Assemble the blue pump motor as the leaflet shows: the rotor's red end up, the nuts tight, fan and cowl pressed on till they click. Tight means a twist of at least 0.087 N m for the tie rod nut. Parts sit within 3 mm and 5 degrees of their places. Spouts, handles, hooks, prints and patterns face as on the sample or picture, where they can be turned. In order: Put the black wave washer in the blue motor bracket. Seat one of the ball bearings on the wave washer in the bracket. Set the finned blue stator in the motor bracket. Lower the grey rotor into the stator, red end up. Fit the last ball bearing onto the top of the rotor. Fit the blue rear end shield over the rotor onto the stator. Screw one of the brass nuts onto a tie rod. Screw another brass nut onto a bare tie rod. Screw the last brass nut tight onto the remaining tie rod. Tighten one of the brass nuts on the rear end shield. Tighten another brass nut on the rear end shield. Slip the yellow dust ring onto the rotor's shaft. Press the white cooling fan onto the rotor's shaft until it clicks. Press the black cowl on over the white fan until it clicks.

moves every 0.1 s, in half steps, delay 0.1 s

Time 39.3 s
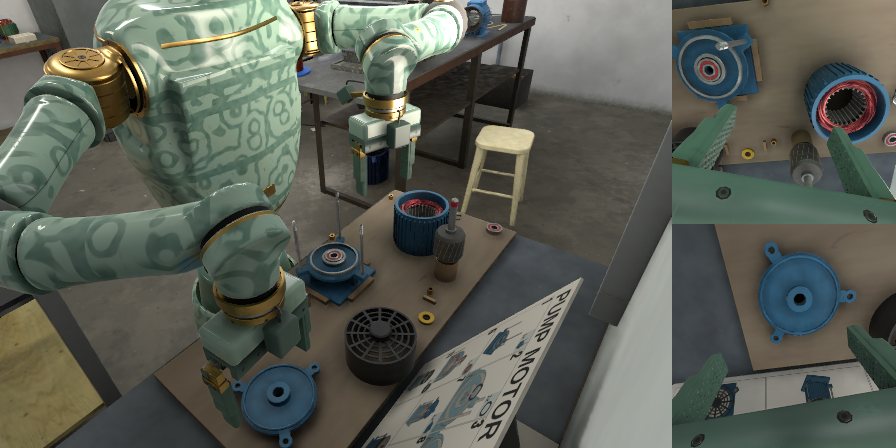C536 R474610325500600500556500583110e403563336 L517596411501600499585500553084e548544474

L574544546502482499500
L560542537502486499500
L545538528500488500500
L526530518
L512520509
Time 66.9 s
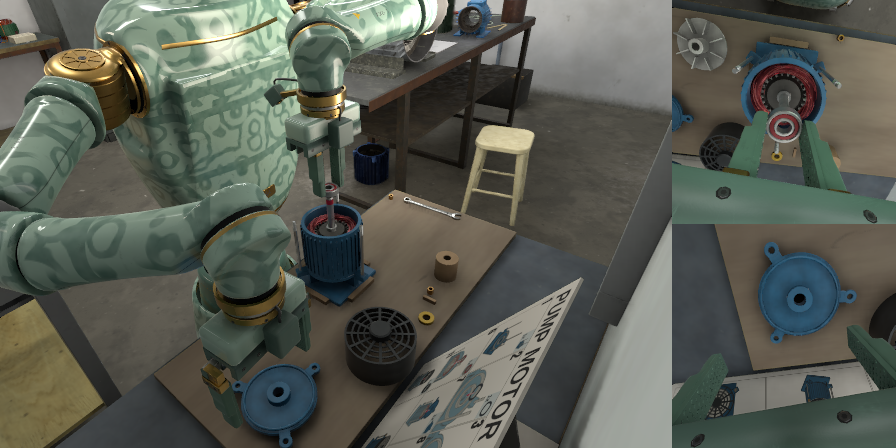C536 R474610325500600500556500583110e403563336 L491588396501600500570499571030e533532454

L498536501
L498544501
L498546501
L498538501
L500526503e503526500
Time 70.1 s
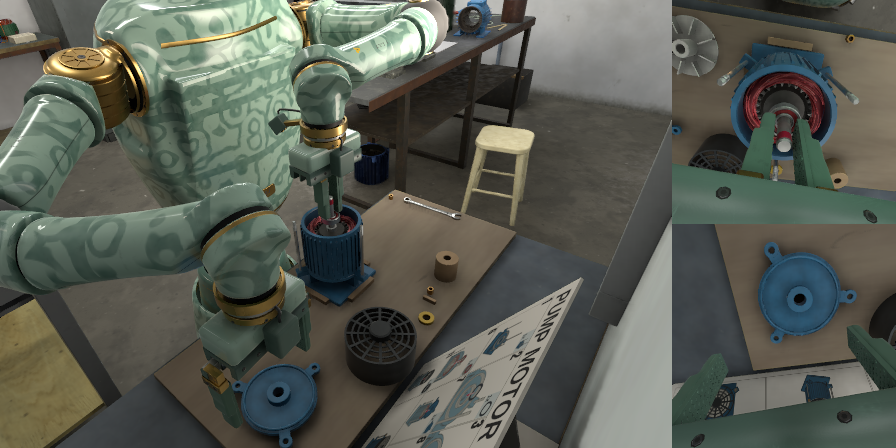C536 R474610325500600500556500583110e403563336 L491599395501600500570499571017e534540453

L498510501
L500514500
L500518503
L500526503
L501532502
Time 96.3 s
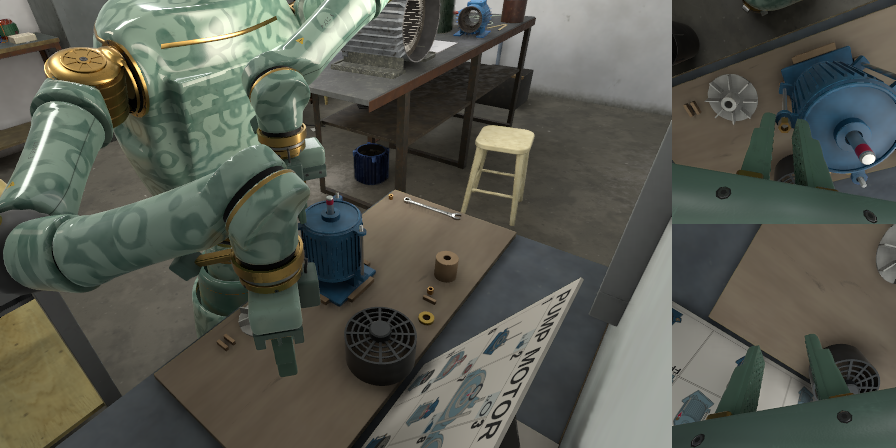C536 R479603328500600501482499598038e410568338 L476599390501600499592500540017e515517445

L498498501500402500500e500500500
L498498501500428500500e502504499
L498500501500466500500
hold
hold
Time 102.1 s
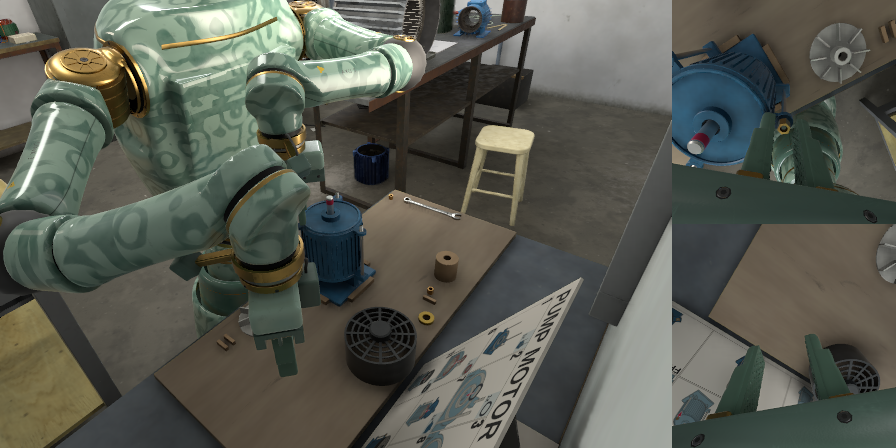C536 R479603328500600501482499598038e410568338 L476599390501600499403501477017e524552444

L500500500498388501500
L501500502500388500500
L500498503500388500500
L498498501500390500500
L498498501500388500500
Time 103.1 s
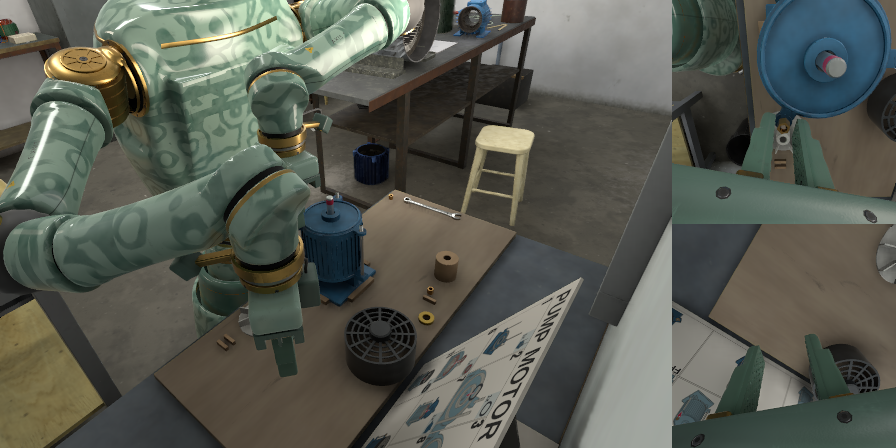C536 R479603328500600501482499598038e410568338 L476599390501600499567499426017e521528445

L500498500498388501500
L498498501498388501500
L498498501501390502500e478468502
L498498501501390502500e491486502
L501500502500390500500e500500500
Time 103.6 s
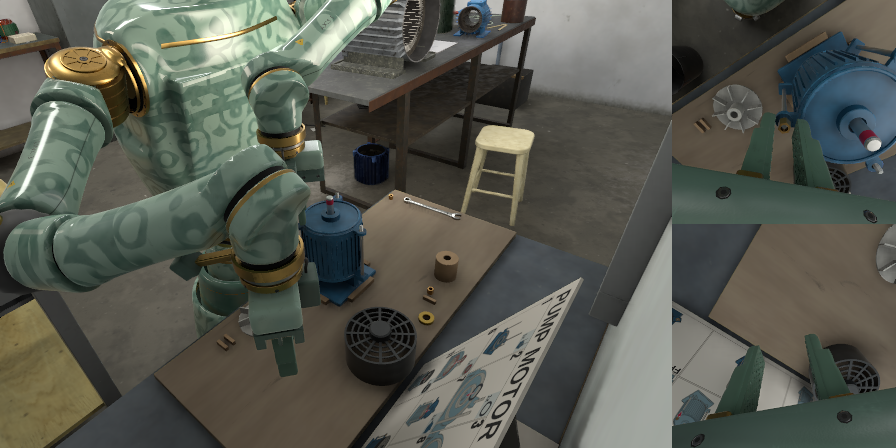C536 R479603328500600501482499598038e410568338 L476599390501600499598499520017e515517445

L501500502500396500500e500500500
L498500501498412501500e502498503
L498500501500446500500
L498500501500480500500e502504499
hold
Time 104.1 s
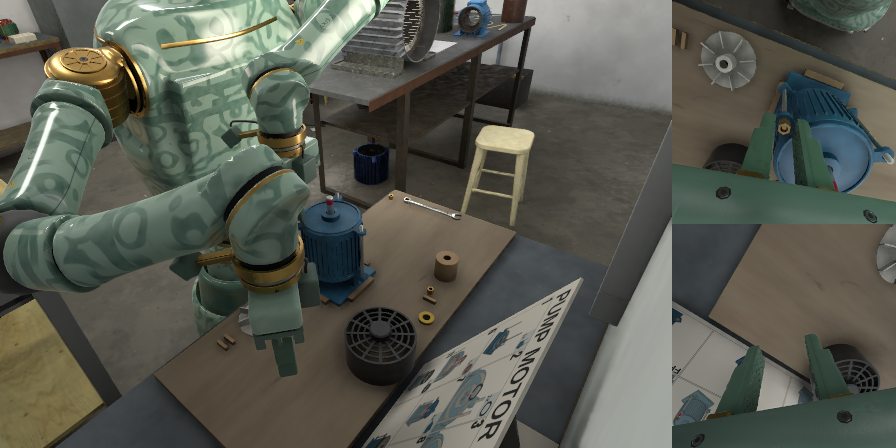C536 R479603328500600501482499598038e410568338 L476600390501600499552500585017e514517445

hold
L501498502500502500491
hold
hold
hold
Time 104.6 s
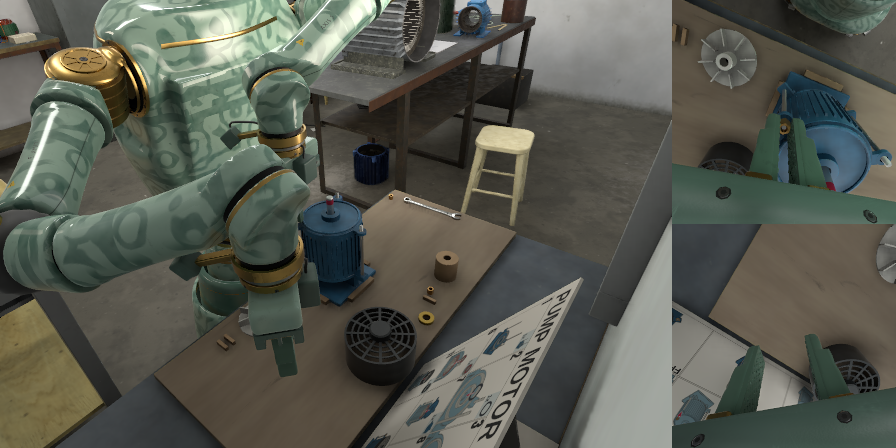C536 R479603328500600501482499598038e410568338 L476599390501600499551500586009e515517445

L500498500500500500497
L500498500500500500507
L500498500500506500500
L498498501500536500500
L498498501499572498500
L498498501500596500500
L498498501500606500500
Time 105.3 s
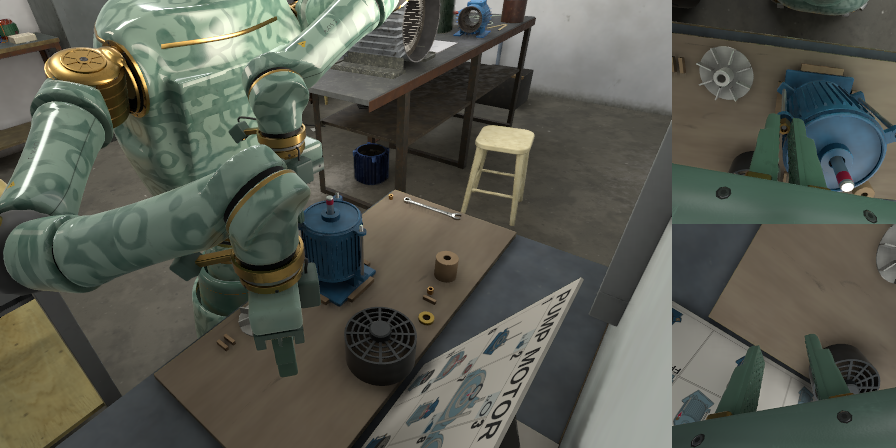C536 R479603328500600501482499598038e410568338 L476599390501600499578500562009e517520445

L500500503500610500500
L500500503500612500500
L500500503500612500500
L500500503502612499500
L500500503502612499500
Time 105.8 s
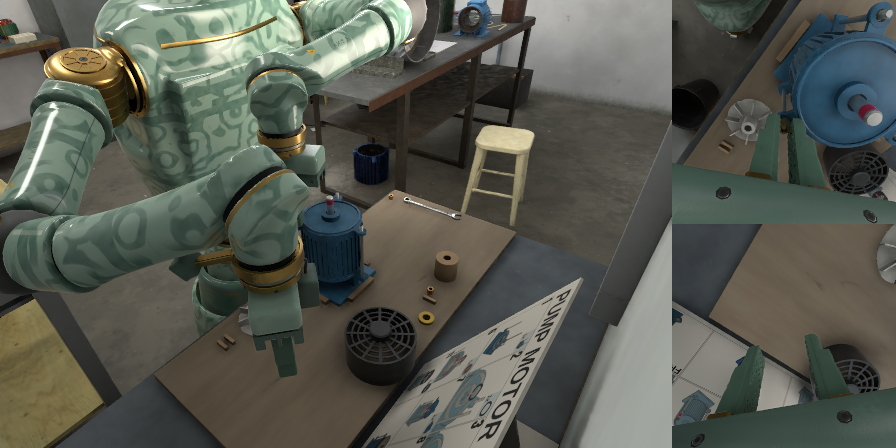C536 R479603328500600501482499598038e410568338 L476599390501600499594499466009e523533445

L500500503500612500500
L500500503500612500500
L498500501500612500500
L498500501502612499500
L498500501500612500500
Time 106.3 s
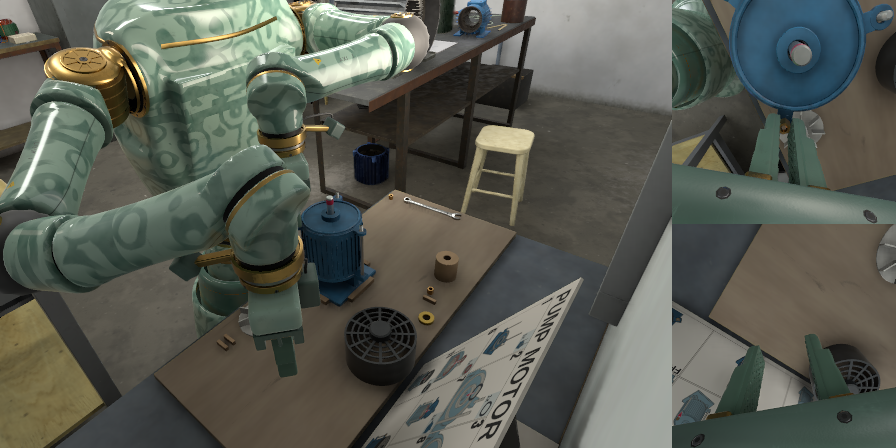C536 R479603328500600501482499598038e410568338 L476599390501600499518499402009e524544444

L500500503500612500500e497550500
L500500503500612500500
L500500503500612500500
L500500503500612500500
L500500503500612500500e488546497
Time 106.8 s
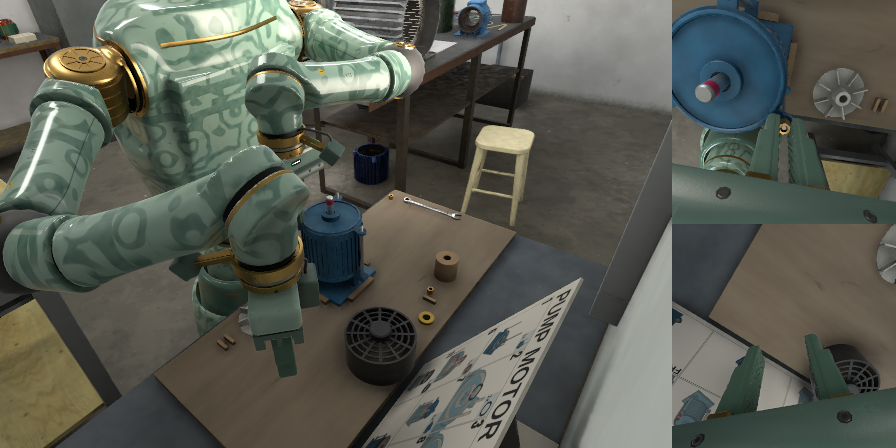C536 R479603328500600501482499598038e410568338 L476599390501600499424500435009e523556444

L500500503500612500500
L500500503500612500500e489528499
L500500503500612500500e494512499
L500500503500612500500e499500498
L500500503502610499500e499500498
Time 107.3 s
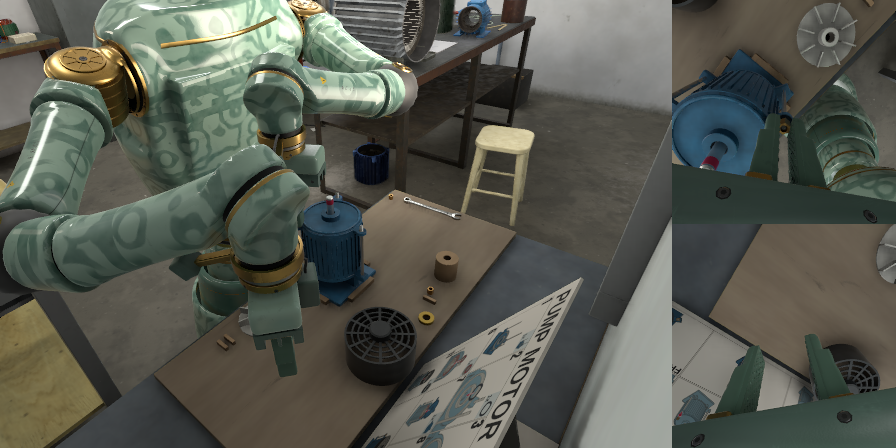C536 R479603328501600501482499598038e410568338 L476599390501600499405501532009e521565444

L501500502502602499500e499500498
L501500502500588500500
L501500502500554500500
hold
hold
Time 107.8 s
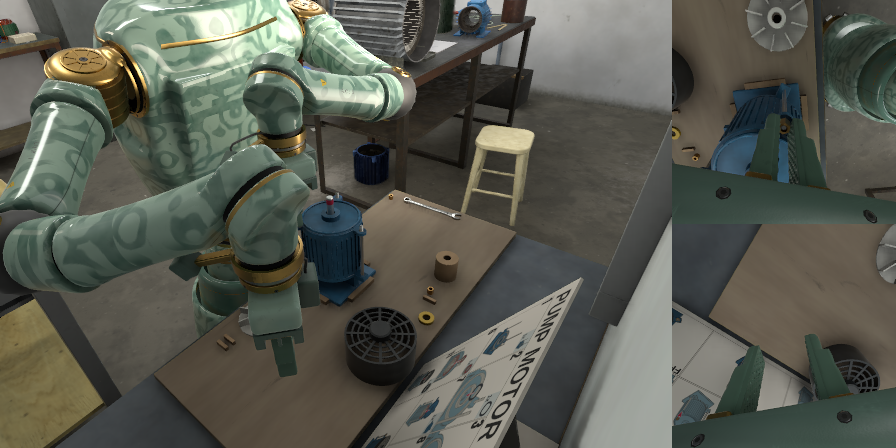C536 R479603328500600501482499598038e410568338 L476599390501600499451501587009e520566443

hold
L501500502500498500510
L501500502500498500508
hold
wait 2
L498498501
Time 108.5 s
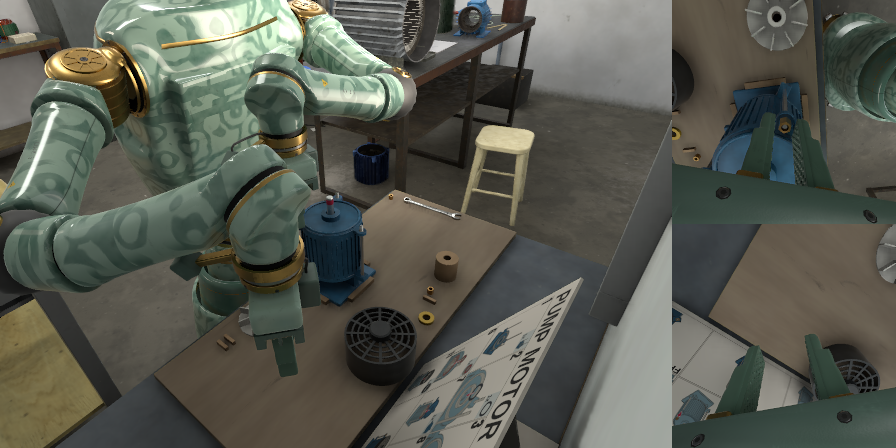C536 R479603328500600501482499598038e410568338 L476599390501600499451501587017e520567444

L498498501500480500500
L498498501500446500500
L498500501500414500500
L500500500500396500500
L500498500500390500500e511460501
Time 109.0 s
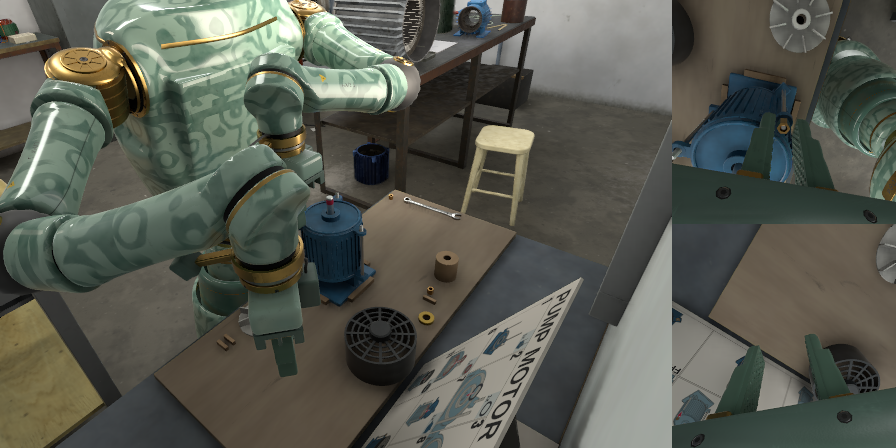C536 R479603328500600501482499598038e410568338 L476599390501600499417501556017e522562443

L500498500500390500500
L498498501500388500500
L500498503500388500500
L500498503500388500500
L500500500500388500500e502462503
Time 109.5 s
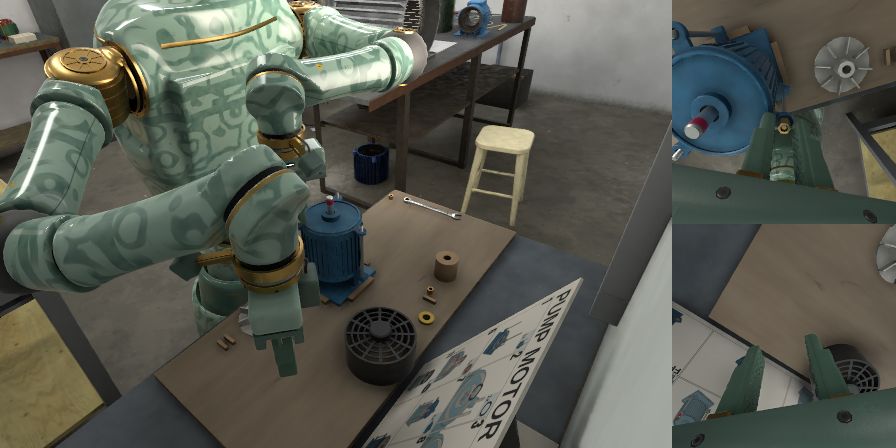C536 R479603328500600501482499598038e410568338 L476599390501600499409501458017e524550444

L500500500500388500500
L498498501500388500500
L498498501500388500500
L498498501500388500500
L500498500498388501500
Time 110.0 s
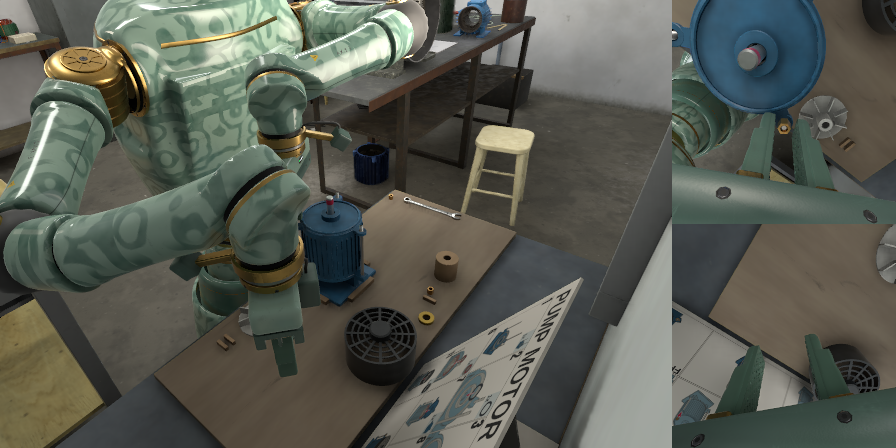C536 R479603328500600501482499598038e410568338 L476600390501600500490500400017e524539444

L501498502498388501500
L501498502500388500500
L498498501500390500500
L497498500500388500500
L498500501500388500500
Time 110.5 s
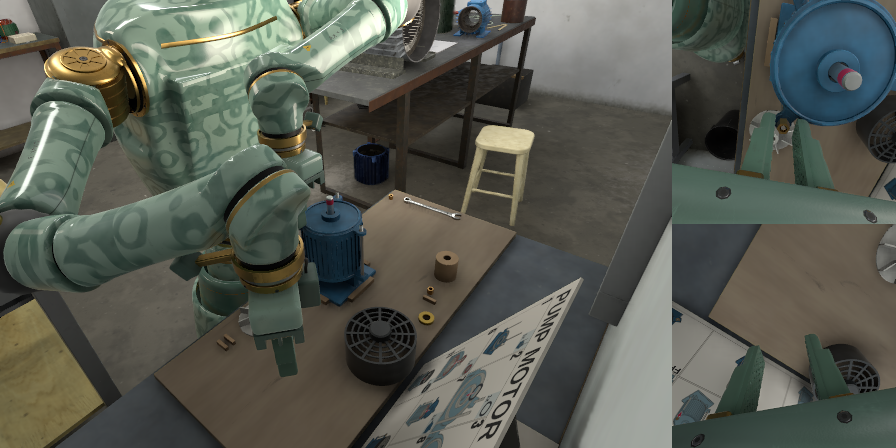C536 R479603328500600501482499598038e410568338 L476599390501600499581498441017e520526445

L500498500500388500500
L498498501498388501500
L498498501498388501500e492484503
L500500503500390503500e499500498
L501500502500394503500e499500498
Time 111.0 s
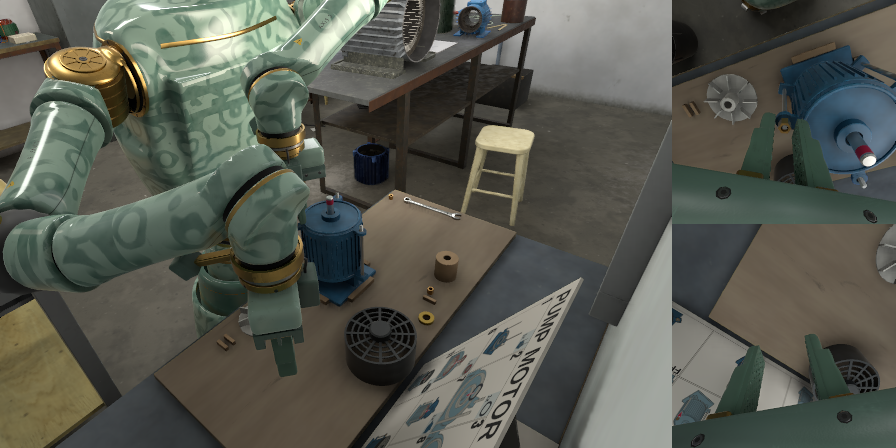C536 R479603328500600501482499598038e410568338 L476600390501600499592499540017e514517445

L500498500500402500500e500500500
L498498501500428500500
L498500501500466500500
hold
L498498501500500500500
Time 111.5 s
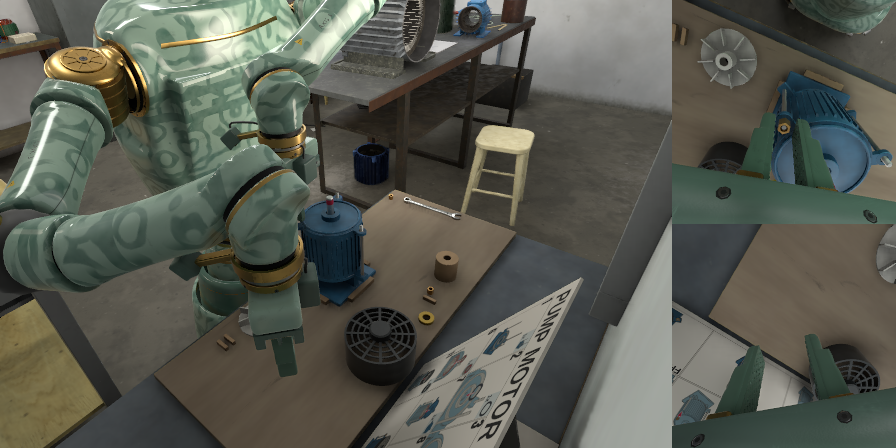C536 R479603328500600501482499598038e410568338 L476600390501600499551500586017e514516445

hold
L500498500500500500491
hold
L500500500
hold
L500500500500500500497
L500500500500500500507
L500500500500520500500
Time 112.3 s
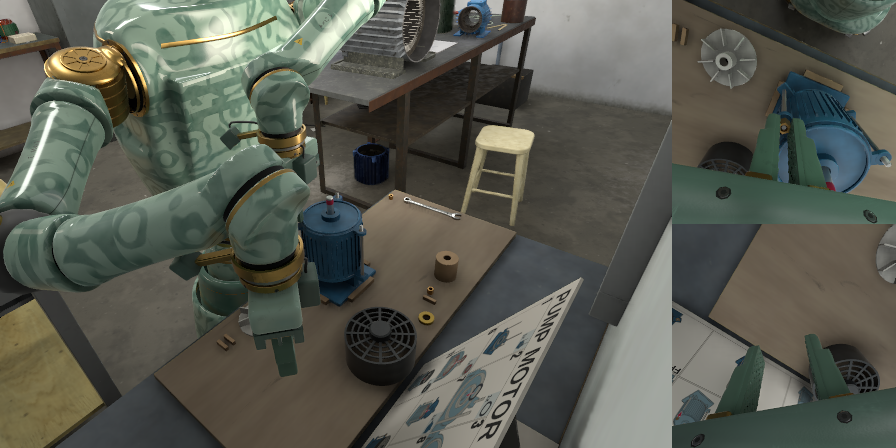C536 R479603328500600501482499598038e410568338 L476599390501600500551500586009e514516445

L500500500500556500500
L500500500500586500500
L501500502500602500500
L501500502500610500500
L498500501500612500500
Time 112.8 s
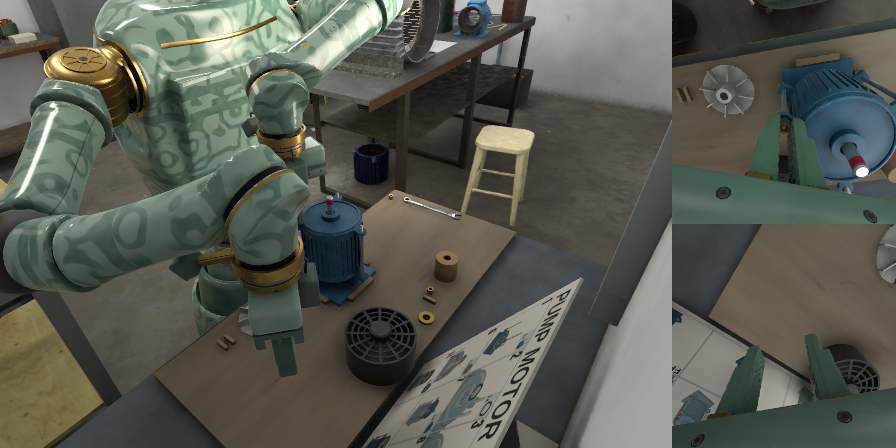C536 R479603328500600501482499598038e410568338 L476599390501600499593499536009e518523445

L498500501500612500500
L498500501500612500500
L500500503500612500500
L500500503500612500500
L500500503500612500500
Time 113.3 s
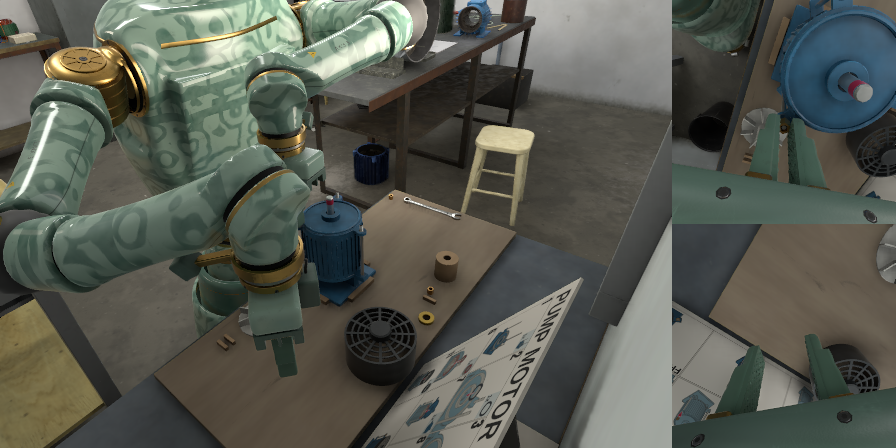C536 R479603328500600501482499598038e410568338 L476599390501600499579499438009e523535444

L498500501500612500500
L498500501500612500500e503552498
L498500501500612500500
L498502501500612500500
L498502501500612500500
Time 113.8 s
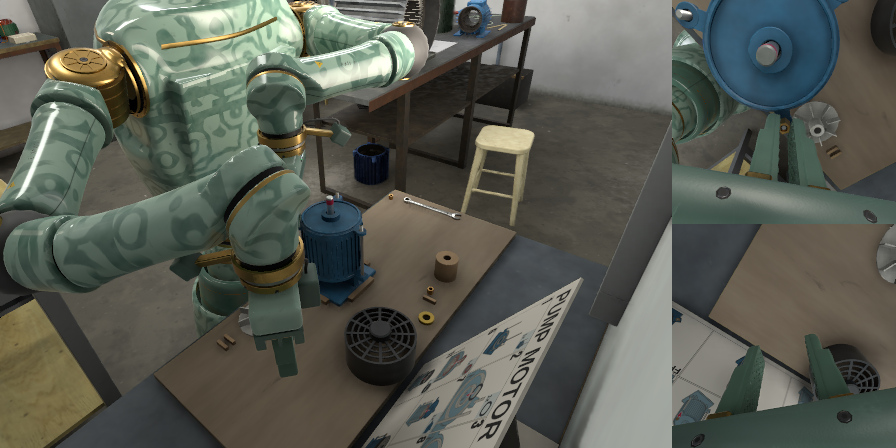C536 R479603328500600501482499598038e410568338 L476599390501600499487499401009e524548444

L500502503500612500500
L500502503500612500500e492548499
L500502503500612500500
L500502503500612500500
L498502501500612500500
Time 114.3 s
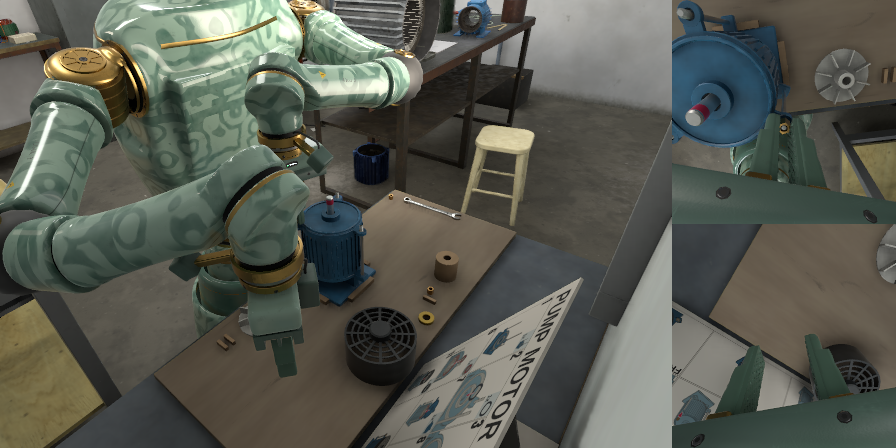C536 R479603328501600501482499598038e410568338 L476599390501600499408500461009e523559444

L500500503502612499500
L500500503500612500500e494514499
L500500503500612500500e500500500
L500500503500608500500e500500500
L500500503502600499500e499502498
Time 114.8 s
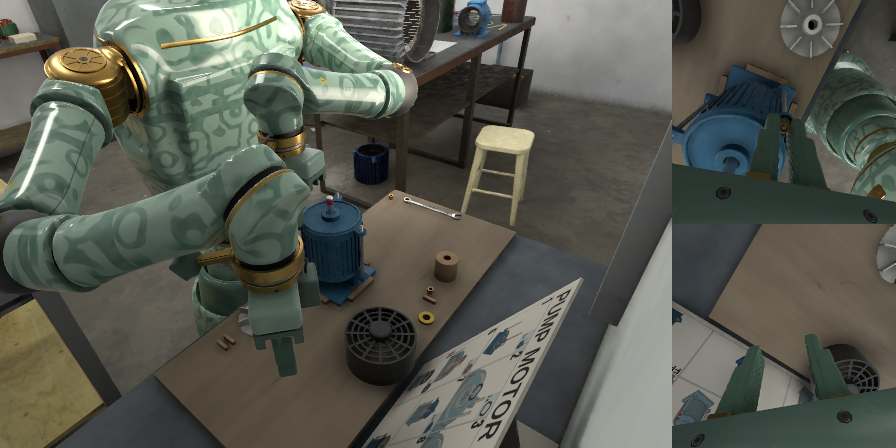C536 R479603328500600501482499598038e410568338 L476599390501600499419502559009e521565444

L500500503502572499500
L500500503500534500500
hold
hold
L501500502502500499510
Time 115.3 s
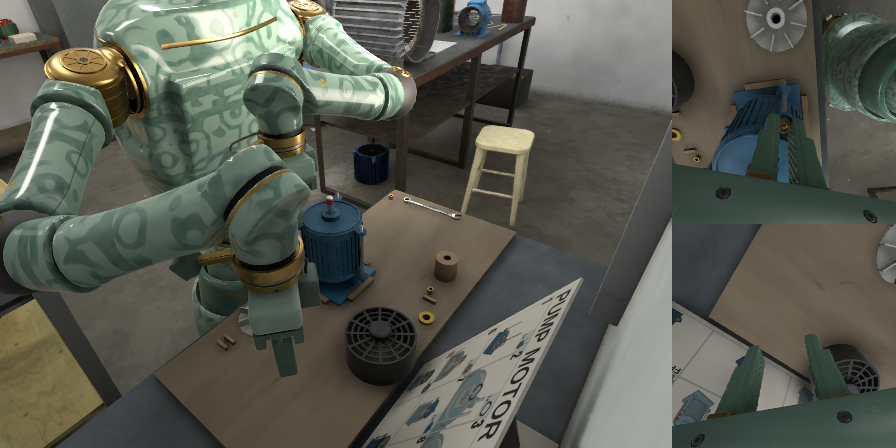C536 R479603328500600501482499598038e410568338 L476599390501600498451502587009e520566443

L501500502502500499509
L498500501500498500500
hold
hold
hold
L501500502500494500500
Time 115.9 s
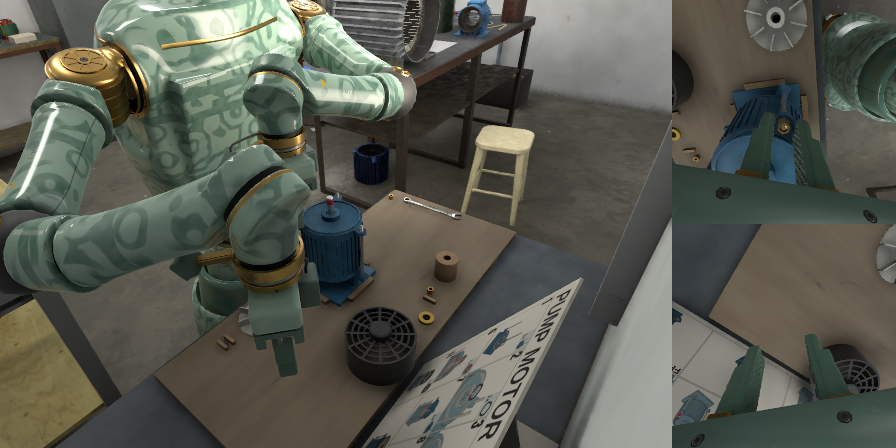C536 R479603328500600501482499598038e410568338 L476599390501600499451501587018e520566443

L501500502500464500500
L500498500500428500500
L498498501500404500500
L498498501500392500500
L500498500500388500500
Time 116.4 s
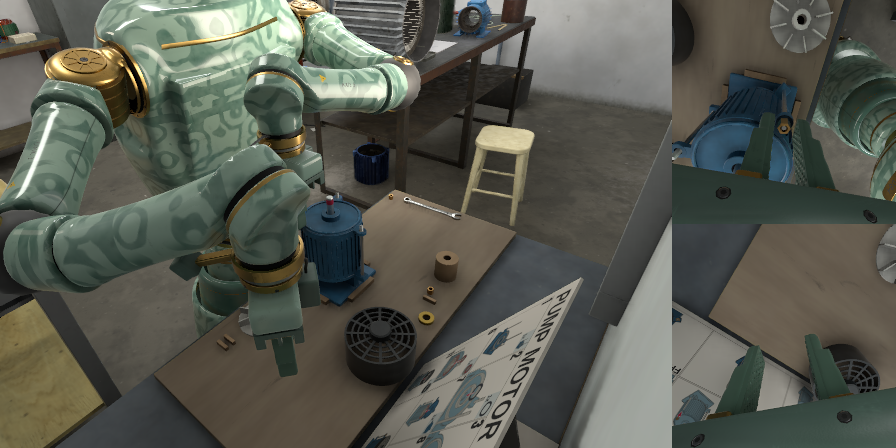C536 R479603328500600501482499598038e410568338 L476599390501600499418501557018e522561443

L500498500500388500500e507462502
L500500503498388501500
L500500503498388501500
L500498500500388500500
L500498500500390500500
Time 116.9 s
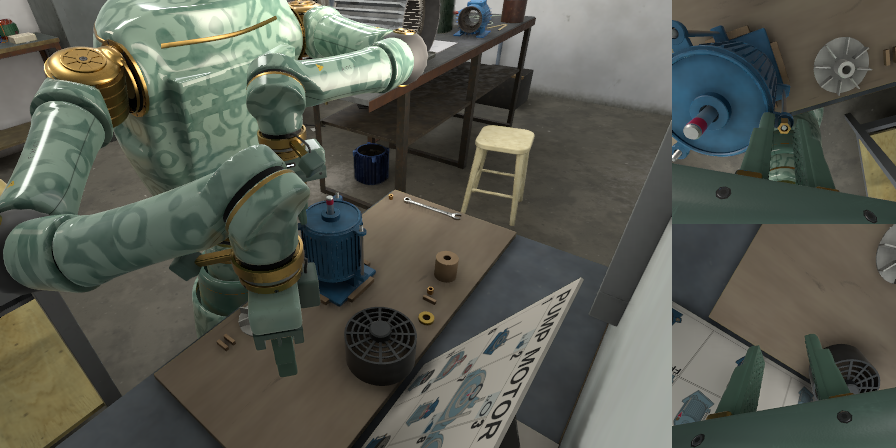C536 R479603328500600501482499598038e410568338 L476600390501600499409500458018e524549444

L498498501500388500500
L500498503500388500500
L500498500500388500500
L500500500500388500500
L500498500500388500500
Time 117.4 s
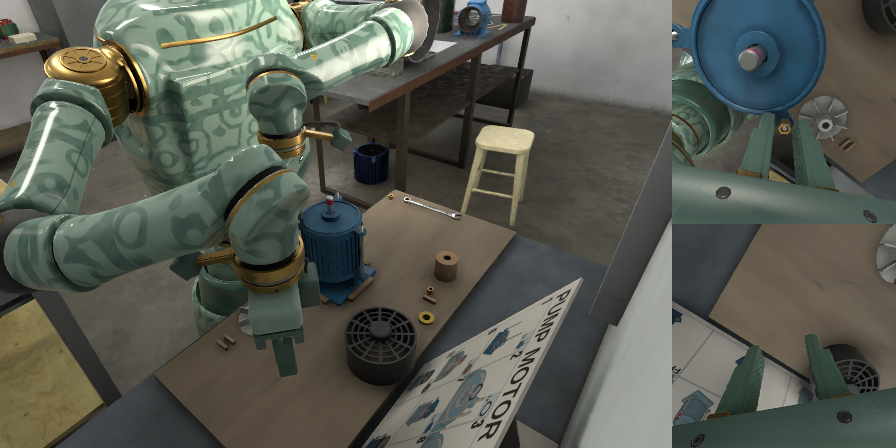C536 R479603328500600501482499598038e410568338 L476600390501600499490499400018e523537444

L498498501498388501500
L498498501498388501500
L498500501501388502500
L500498500501388502500
L500498500500388500500
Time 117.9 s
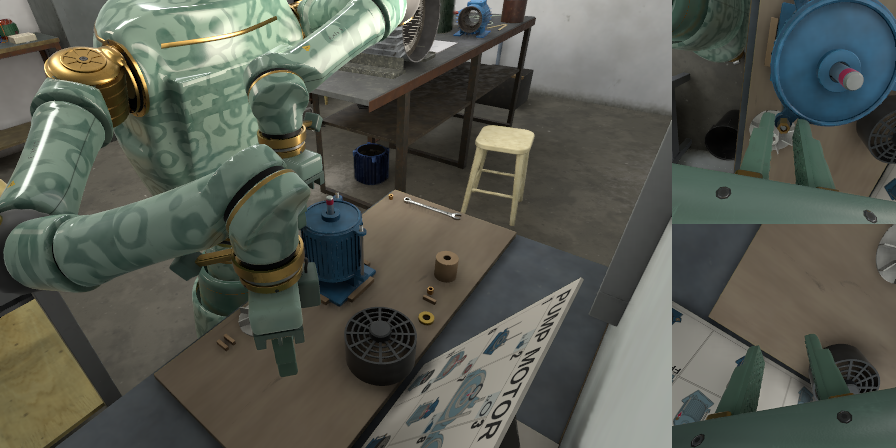C536 R479603328500600501482499598038e410568338 L476600390501600499581499441018e519525445

L498498501500390500500
L498498501498388501500e484474502
L500498503498388501500e498490504
L500500503500390500500e502504499
L500500500500398500500e503504500
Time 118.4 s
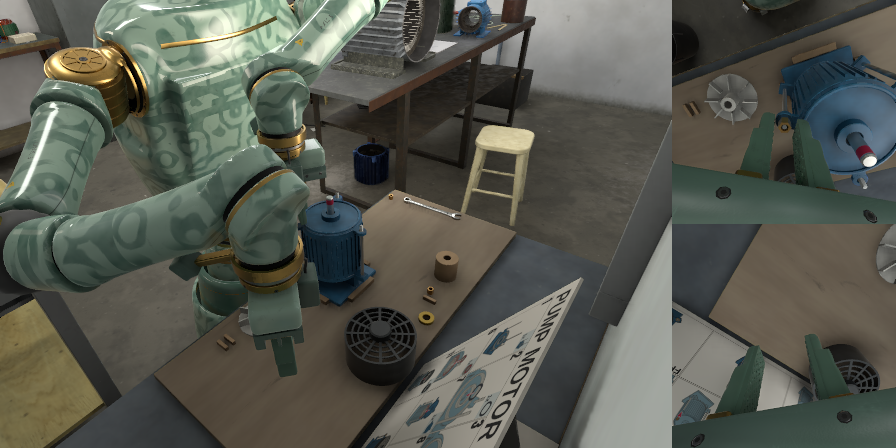C536 R479603328500600501482499598038e410568338 L476600390501600499592500540018e514517445

L498500501500412500500e497498500
L500500503500446500500
hold
L500498500
hold
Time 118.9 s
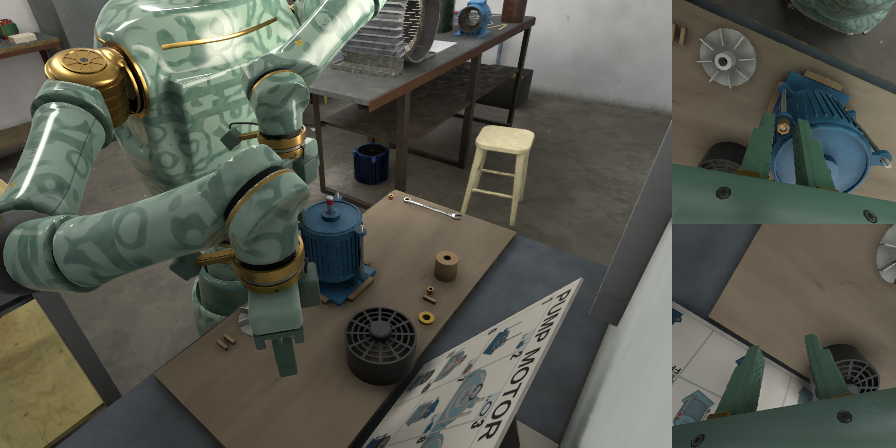C536 R479603328500600501482499598038e410568338 L476600390501600499551500586018e514516445

L498498501500500500490
hold
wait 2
L498500501500500500497
L498500501500500500507
L498500501500506500500
